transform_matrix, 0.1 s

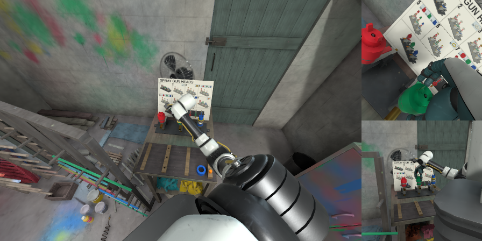R 515 -436 967, 0 0 -100, 87 -49 0, 59, tips 15 10 124, 24 84 125, 6 83 125, -10 40 66, -21 38 59. Base. Head -40 45. Camera 55 -57 1538, 54 -45 -71, -64 -77 0
matrix: 0.486 0.874 -0.002 0.515 0.874 -0.486 0.004 -0.436 0.002 -0.004 -1.000 0.967; gripper: 0.059; thumb: 0.015 0.010 0.124; index: 0.024 0.084 0.125; middle: 0.006 0.083 0.125; ring: -0.010 0.040 0.066; little: -0.021 0.038 0.059
base: 0.000 0.000 0.000
head: -0.693 0.790

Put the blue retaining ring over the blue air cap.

matrix: 0.486 0.874 -0.002 0.506 0.874 -0.486 0.003 -0.446 0.001 -0.004 -1.000 0.983; little: -0.021 0.039 0.059
